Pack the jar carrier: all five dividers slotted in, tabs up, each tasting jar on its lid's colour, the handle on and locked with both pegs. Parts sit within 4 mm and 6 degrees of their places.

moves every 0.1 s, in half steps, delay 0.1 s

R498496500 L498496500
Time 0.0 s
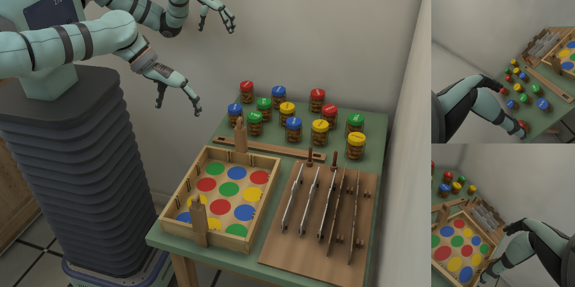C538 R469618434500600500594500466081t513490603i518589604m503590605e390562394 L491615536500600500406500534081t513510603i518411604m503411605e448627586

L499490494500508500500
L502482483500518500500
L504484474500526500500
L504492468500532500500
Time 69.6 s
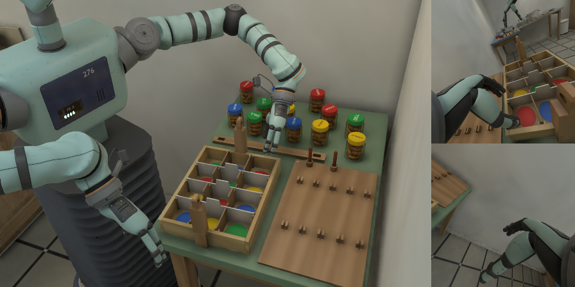C538 R454645360500600500575501434081t513490603i518589604m503590605e368587348 L524667458467594496498503600058t512495604i518425605m503425605e504612545

L600496522507468482500
L602496522507468482500
L600498522509468484500
L600498522509468484500
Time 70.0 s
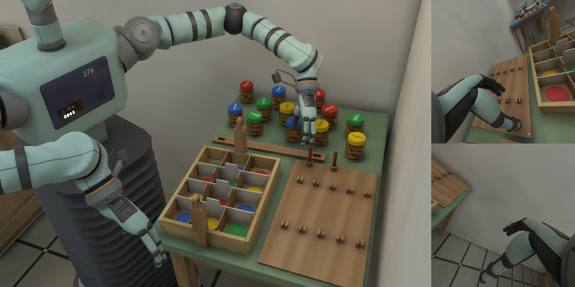C538 R454645360500600500575501434081t513490603i518589604m503590605e368587348 L547666463479598494474500597062t513498604i518424605m503423605e505611543

L599500520507470482500
L599500520507470482500
L599502520507468482500
L591512518507470484500
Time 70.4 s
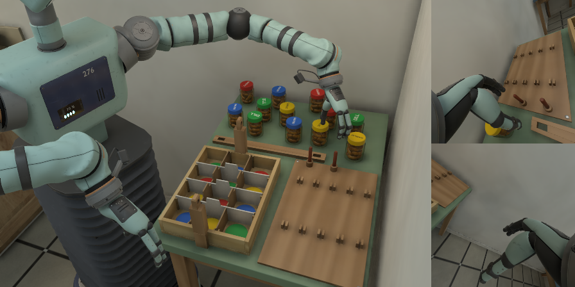C538 R454645360500600500575501434081t513490603i518589604m503590605e368587348 L570666468491600496452499588062t513498604i518424605m503423605e508613536

L576522514508476486500
L544528508504486491500
L513530502503494495500
L498518500
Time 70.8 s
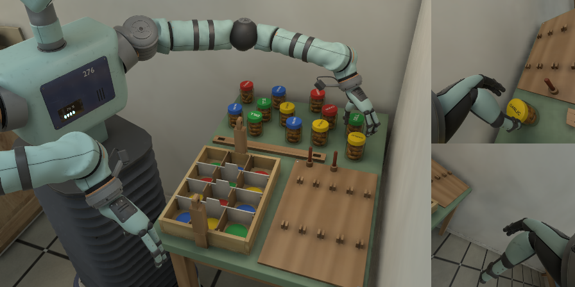C538 R454645360499600500575501434081t513490603i518589604m503590605e368587348 L587671471499600499438500578062t513498604i518424605m503423605e511617525

hold
hold
hold
hold
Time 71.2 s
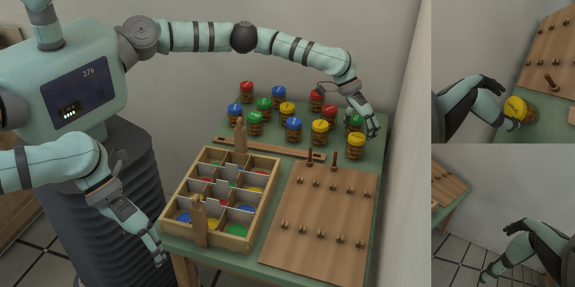C538 R454645360500600500575501434081t513490603i518589604m503590605e368587348 L588674471500600500437500578062t513498604i518424605m503423605e511618524

hold
hold
L494496499
hold
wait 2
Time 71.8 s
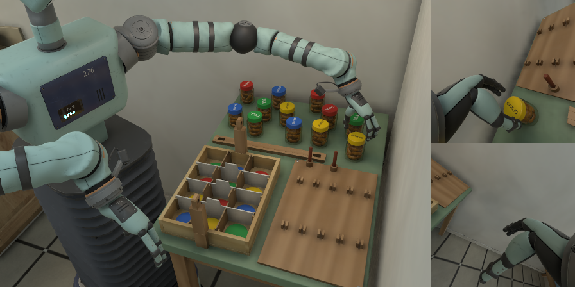C538 R454645360500600500575501434081t513490603i518589604m503590605e368587348 L587674471500600500437500578062t513498604i518424605m503423605e510618525

L496516501t500495500i500504500m500505500
L496534503
L496530503498500500500t500495500i500504500m500505500
L496516501t500495500i500504500m500505500
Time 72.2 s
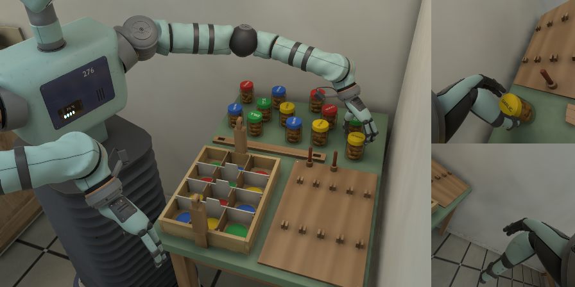C538 R454645360500600500575501434081t513490603i518589604m503590605e368587348 L587679471500600500437500578054t513494604i518427605m503427605e510621524

Lt500495500i500505500m500505500
Lt500496500i500505500m500505500
Lt500496500i500505500m500505500
Lt500501500i500505500m501500500
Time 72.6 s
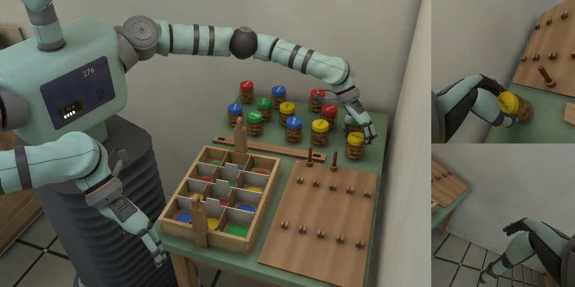C538 R454645360500600500575501434081t513490603i518589604m503590605e368587348 L587681472500600500437500578045t513490605i518432605m503432605e510622523

Lt500496500i500502500m501502500
Lt501485498i500507499m500504499
Lt502476496i499513498m500508498
Lt502475495i499515497m500509498
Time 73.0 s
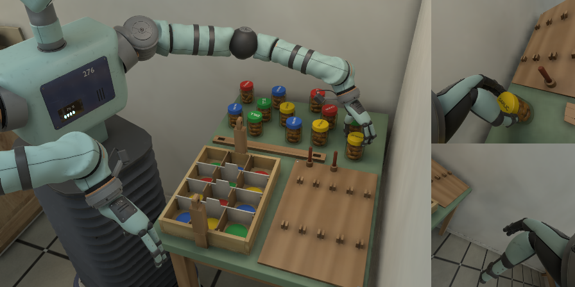C538 R454645360500600500575501434081t513490603i518589604m503590605e368587348 L587681472500600500437500578042t513489604i518434605m503433605e510622523

Lt502474494i499517496m500511497
hold
L496490499
L494464499i500516497m501510498e503478508
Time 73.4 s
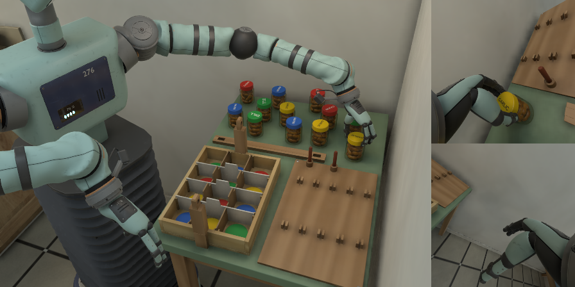C538 R454645360500600500575501434081t513490603i518589604m503590605e368587348 L587681471500600500437500578041t513488605i517435605m503434605e510622523

L489432498500502498500e504460520
L472412491500504498500
L454408482500508500500
L436420475500512500500
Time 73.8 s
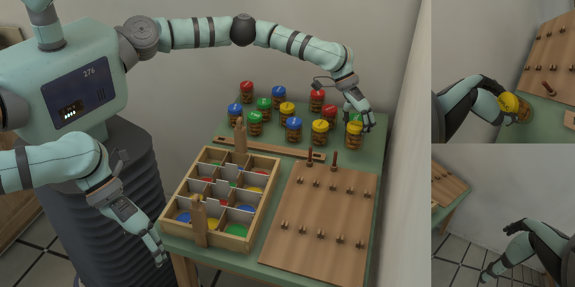C538 R454645360499600500575501434081t513490603i518589604m503590605e368587348 L583667470501600500439501579041t513488605i518435605m503434605e510614529

L423436469500514500500
L414454465500516502500
L407466460500518502500
L405476459500518502500
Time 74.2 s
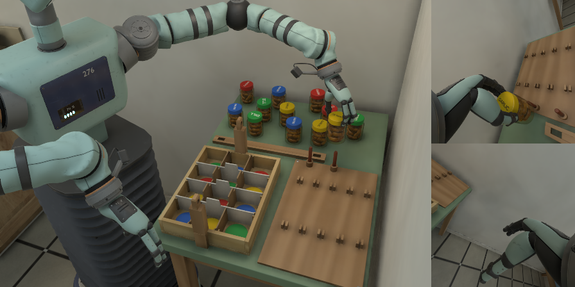C538 R454645360499600500575501434081t513490603i518589604m503590605e368587348 L567655463501600500448500585041t513488605i518435605m503434605e508605538

L403484459500518502500
L403490459498520500500
L403494459498520500500
L403496459500518502500e503494493
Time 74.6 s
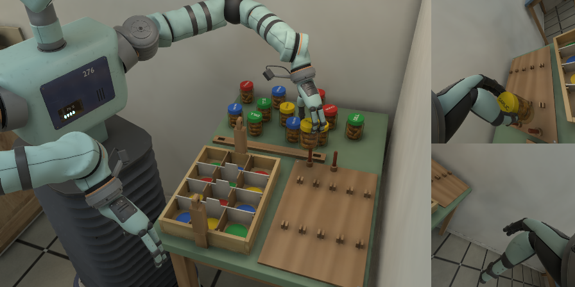C538 R454645360499600500575501434081t513490603i518589604m503590605e368587348 L546652454501600500461501592041t513488605i518435605m504434605e506602542

L403498459500518502500e506496487
L403498459500520502500
L403498459500520500500
L403504459500518500500
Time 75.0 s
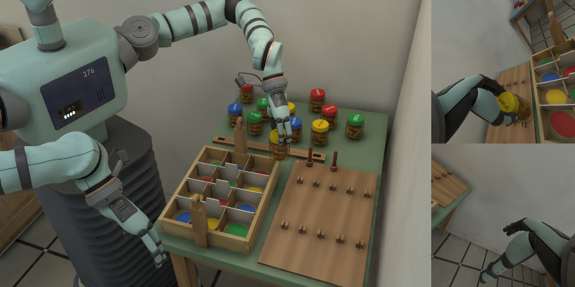C538 R454645360500600500575501434081t513490603i518589604m503590605e368587348 L525653445501600501474500597041t513488605i518435605m504434605e507601540

L410508462498518502500
L438520475498512502500
L467530488500506500500
L485520497
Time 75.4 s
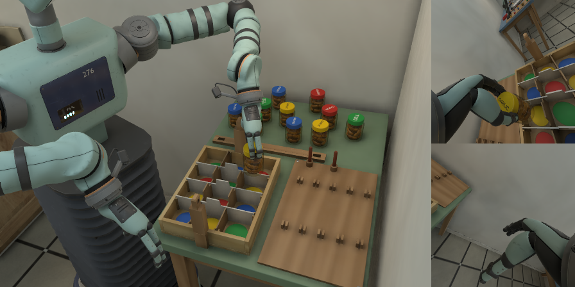C538 R454645360500600501575501434081t513490603i518589604m503590605e368587348 L509657438501600500484500599041t513488605i518435605m504434605e509604535

hold
hold
L498496500
L498502500
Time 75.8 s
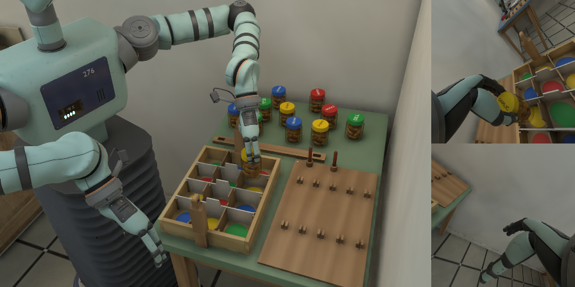C538 R454645360500600500575501434081t513490603i518589604m503590605e368587348 L508659438501600500485500599041t513488605i518435605m504434605e509606534

L498528500
L498556500
L496568503
L496566503
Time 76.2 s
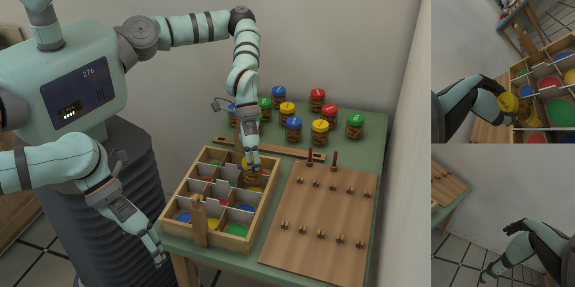C538 R454645360500600501575501434081t513490603i518589604m503590605e368587348 L508668438501600500485500599041t513488605i518435605m504434605e509610533

L496546501
L498526500t500480496i499512498m500508498
L498510500t500493499i500504499m500503499
L498502500t500501500i500499500m500499500
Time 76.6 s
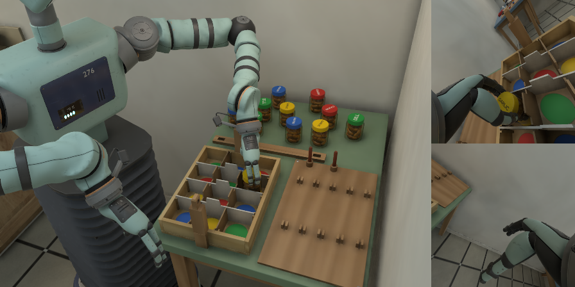C538 R454645360500600500575501434081t513490603i518589604m503590605e368587348 L508678438501600500485500599041t513488605i518435605m503434605e509617532

L498498502t500501500i500499500m500499500
Lt500502500i500498500m500498500
Lt500502500i500498500m500498500
Lt500506500i500495500m500495500
Lt500504500
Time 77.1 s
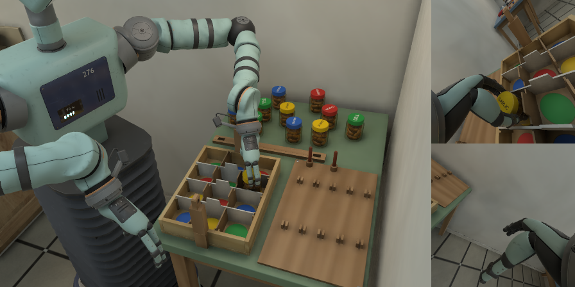C538 R454645360500600501575501434081t513490603i518589604m503590605e368587348 L508678438501600500485500599048t513491605i518431605m503430605e509617532

Lm500498500
L498482502
L503454506500498500500
L520448523500490500500t500503500i500496500m500496500
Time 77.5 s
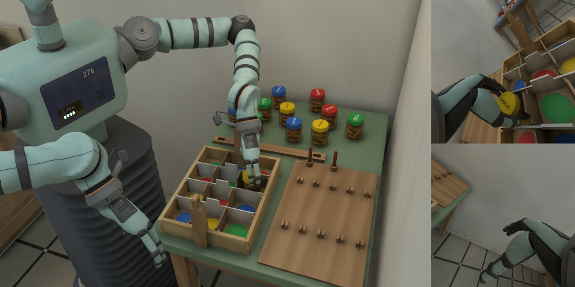C538 R454645360500600501575501434081t513490603i518589604m503590605e368587348 L509676438501600500484500599054t513494605i518427605m503427605e509617533

L546466551500480500500
L562484570500472500500
L567492575500470500500
L567496575500470500500
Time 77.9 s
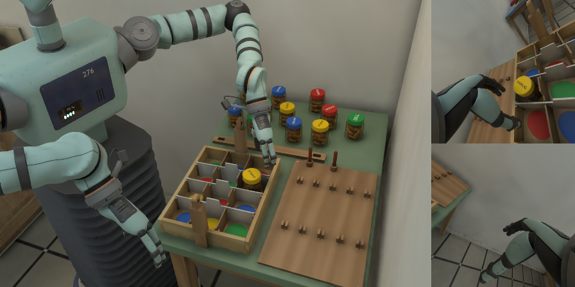C538 R454645360500600501575501434081t513490603i518589604m503590605e368587348 L520670450501600500468500595061t513497605i518424605m503424605e506608541

L568498573500470500500
L568498571500470500500
L566498571500470500500
L564496574500470500500
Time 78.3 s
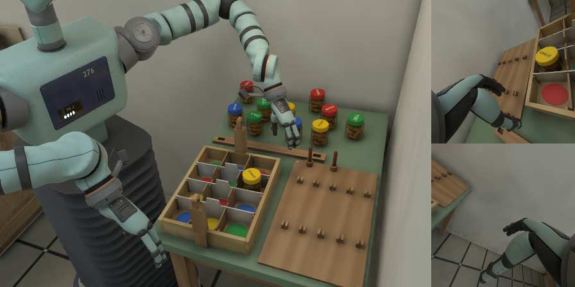C538 R454645360500600501575501434081t513490603i518589604m503590605e368587348 L535670466500600500447500585061t513497605i518424605m503423605e501601551

L566496573502468500500
L566498573502468498500
L566498571500470498500
L566496573500470500500
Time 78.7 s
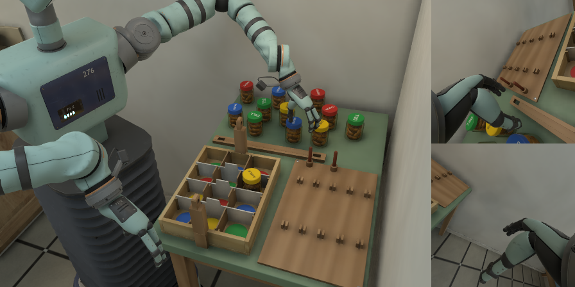C538 R454645360500600500575501434081t513490603i518589604m503590605e368587348 L550670482500600500429500570061t513497605i518424605m503423605e497597555

L566498573502470500500
L566498573502470500500
L566498571500470498500
L563500568500472498500
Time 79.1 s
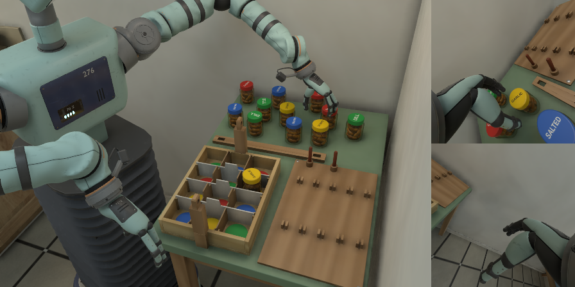C538 R454645360500600500575501434081t513490603i518589604m503590605e368587348 L566670498499600499414500552061t513497605i518424605m503423605e496596557

L558502562502474500500
L541508547502480500500e512510486
L516516521502490498500e512510488
L500516502e505514495
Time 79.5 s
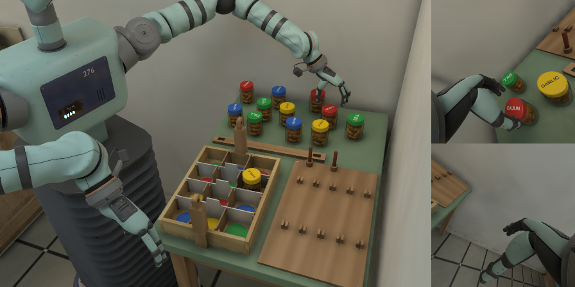C538 R454645360500600500575501434081t513490603i518589604m503590605e368587348 L577672511499600500407500536061t513497605i518424605m503423605e498599555

hold
L498498498500500500500
hold
hold
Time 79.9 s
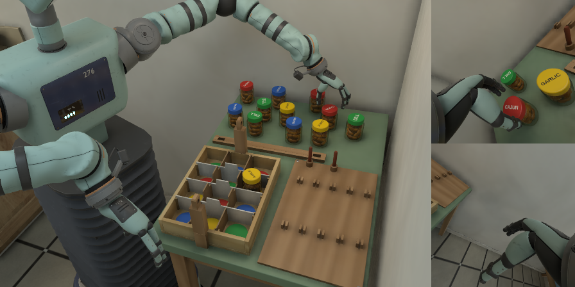C538 R454645360500600500575501434081t513490603i518589604m503590605e368587348 L577674510500600500407500536061t513497605i518424605m503423605e498600555

hold
L496514501t500496500i500505500m500505500
L496530503
L498526502t500496500i500505500m500505500
L498514500t500496500i500505500m500505500
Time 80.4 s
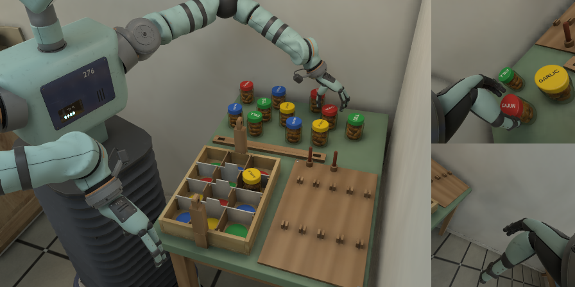C538 R454645360500600500575501434081t513490603i518589604m503590605e368587348 L577678511500600500407500536055t513495605i518427605m503427605e499602554

Lt500496500i500505500m500505500
Lt500496500i500505500m500505500
Lt500501500i500505500m500505500
Li500505500m500506500
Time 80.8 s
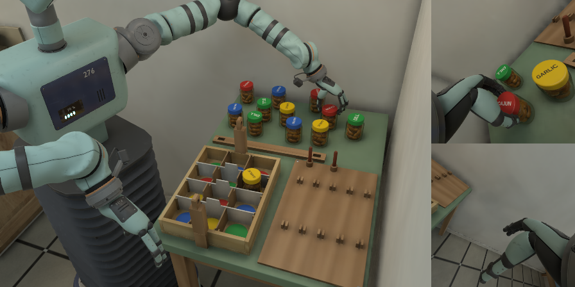C538 R454645360500600500575501434081t513490603i518589604m503590605e368587348 L577681511500600500407500536046t513491605i518433605m503433606e499604554

Lt500495500i500503500m500501500
Lt501483498i499507499m500502499
Lt501473495i499512497m500505498
Lt502474495i499514497m500507498
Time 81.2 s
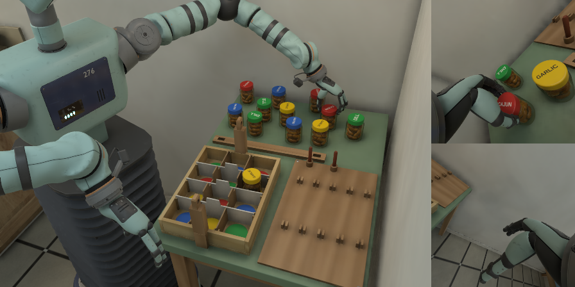C538 R454645360499600500575501434081t513490603i518589604m503590605e368587348 L577680511500600500407500536043t513491605i518436605m503435606e499604554

Lt502474494i500517496m501510497
Lm501511497
L496490499
L495464497
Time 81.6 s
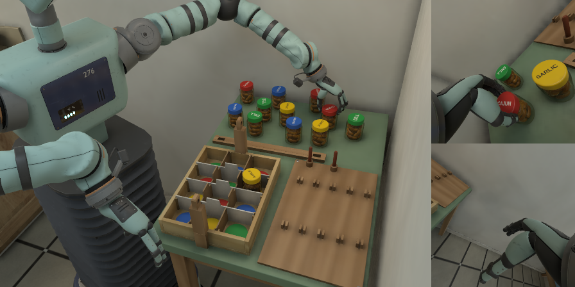C538 R454645360499600500575501434081t513490603i518589604m503590605e368587348 L577680511500600500407500536041t513489604i519436605m503435605e499604554

L491432496
L481408485
L469402473
L454412462
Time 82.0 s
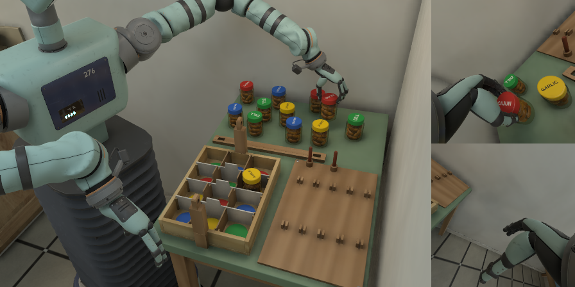C538 R454645360499600500575501434081t513490603i518589604m503590605e367587348 L575666508500600500407500536041t513489604i519436605m503435605e497597556

L442426450
L432442441500500500500
L427456434
L424470431
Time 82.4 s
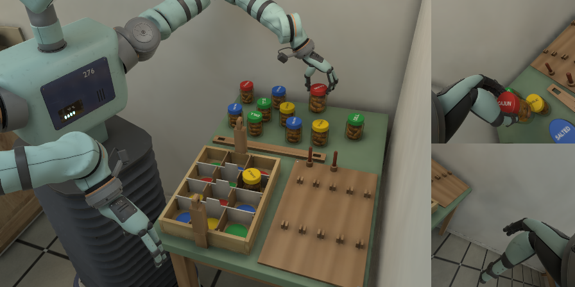C538 R454645360499600500575501434081t513490603i518589604m503590605e368587348 L562652497501600500407500536041t513489604i519436605m503435605e492588559

L422480429
L420488429
L420492429
L422496429
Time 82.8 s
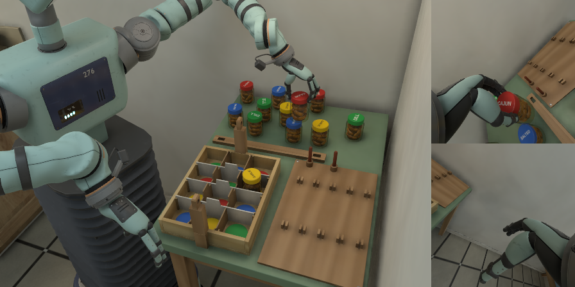C538 R454645360499600500575501434081t513490603i518589604m503590605e368587348 L545649482501600500407500536041t513489604i519436605m503435605e493588557

L422498429
L422500429e539532456
L420500429e541532446
L420504431e542536431
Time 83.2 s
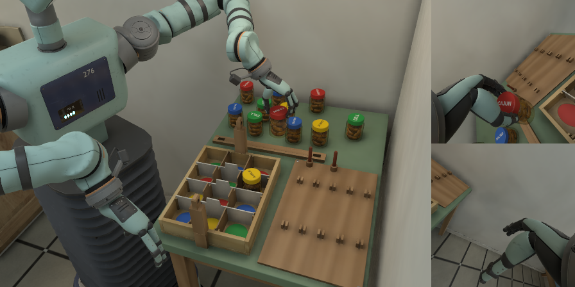C538 R454645360500600500575501434081t513490603i518589604m503590605e368587348 L529649466501600500407501536041t513489604i519436605m503435605e500594550

L427512436e539540426
L451524456e526534444
L476534480
L489522496
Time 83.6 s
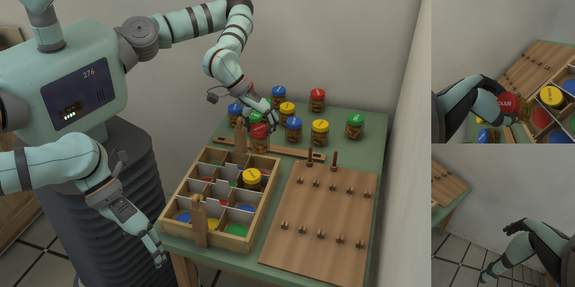C538 R454645359500600501575501434081t513490603i518589604m503590605e368587348 L516654454501600500407500536041t513489604i519436605m503435605e508602537

hold
hold
L498496500
hold
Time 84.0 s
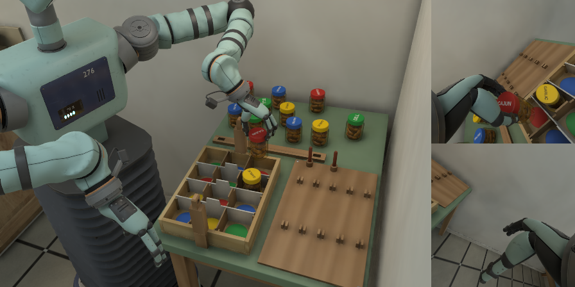C538 R454645360500600500575501434081t513490603i518589604m503590605e368587348 L515657454500600500407500536041t513489604i519436605m503435605e509604535

hold
L498496502t503474494i498517496m500510498
L500496502
hold
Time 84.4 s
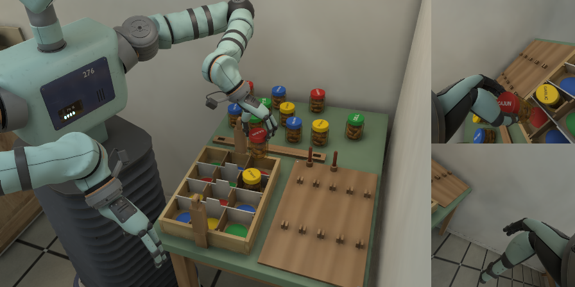C538 R454645360500600501575501434081t513490603i518589604m503590605e368587348 L515657454500600500407500536041t514489604i518436605m503435605e509604535

hold
hold
L496530503
L496566503
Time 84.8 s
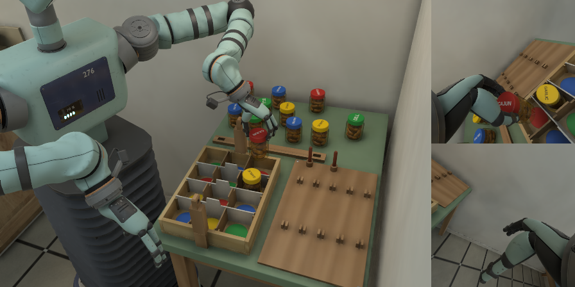C538 R454645360500600500575501434081t513490603i518589604m503590605e368587348 L516658454500600500407500536041t514489604i518435605m503435605e509604535

L498580502
L498576502
L498554502
L496530503t500480496i500513497m501507498
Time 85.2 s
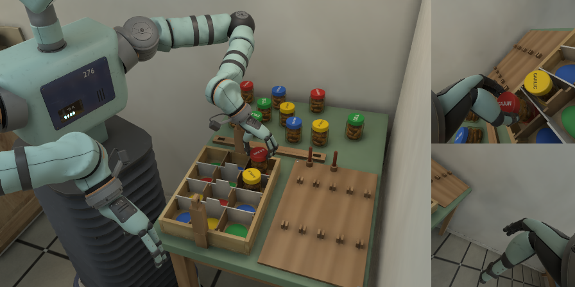C538 R454645360500600501575501434081t513490603i518589604m503590605e368587348 L516675454500600500407500536041t514489605i518435605m503435605e509614534

L496512501t500493500i500504500m500502500
L498502500t500501500i500499500m500499500
Lt500501500m500499500
Lt500501500i500498500m500498500
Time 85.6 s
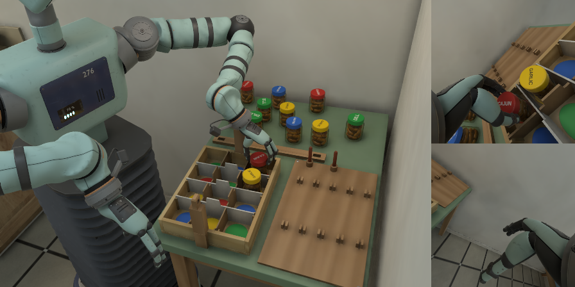C538 R454645360500600500575501434081t513490603i518589604m503590605e368587348 L516678454500600500407500536044t514491605i518434605m503434606e508617534

Lt500502500i500498500m500498500
Lt500505500i500494500m500494500
Lt499504500
Lt499501500
L498492500
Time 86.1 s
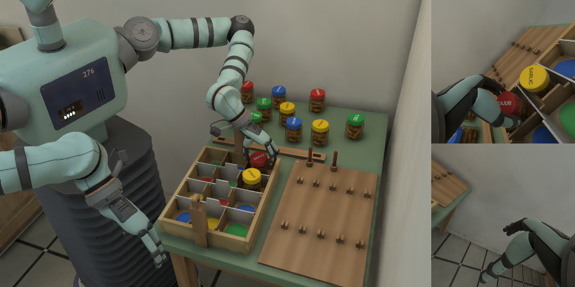C538 R454645360500600501575501434081t513490603i518589604m503590605e368587348 L516679454500600500407500536054t514495605i518428605m503428606e508617534

L503468504t499499500
L512446510500496500500t499502500i500497500m501497500
L541454525500488500500t499503500i500496500m501496500
L572476538500480500500
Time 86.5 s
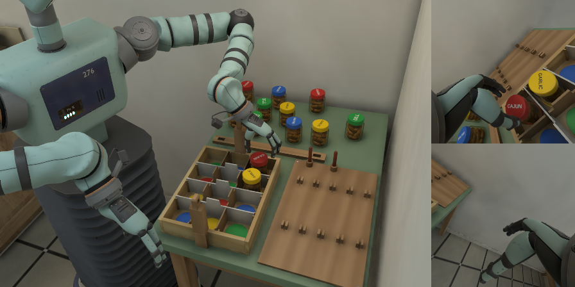C538 R454645360500600501575501434081t513490603i518589604m503590605e368587348 L518671456500600500406500534057t513496605i518426605m503426606e508613536

L586490545500474500500
L588494549500474498500
L586496549500474498500
L584496548500474500500
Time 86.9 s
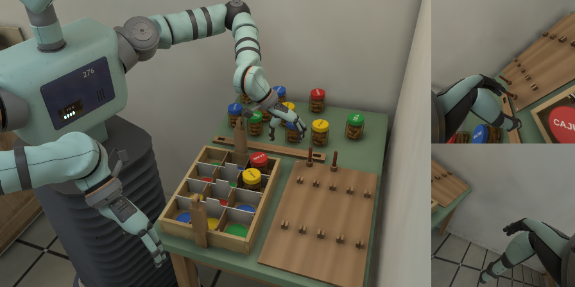C538 R454645360500600500575501434081t513490603i518589604m503590605e368587348 L538670466500600500401500515061t513497605i518424605m504424606e506608542

L586496547502474500500
L586496547502474498500
L586496545500474498500
L586498547500476498500e507504484
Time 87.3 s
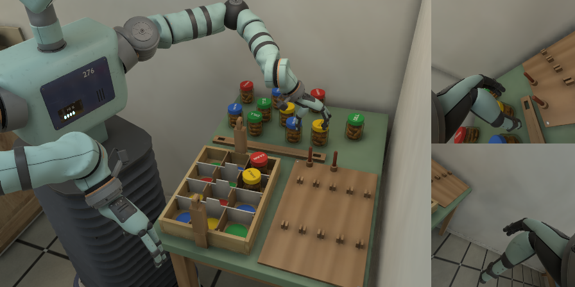C538 R454645360500600500575501434081t513490603i518589604m503590605e368587348 L557669476499600500400499495061t513497605i518424605m504424606e506607543

L584498548500476498500
L586496545502474498500
L586498545502474498500
L584498546502474498500
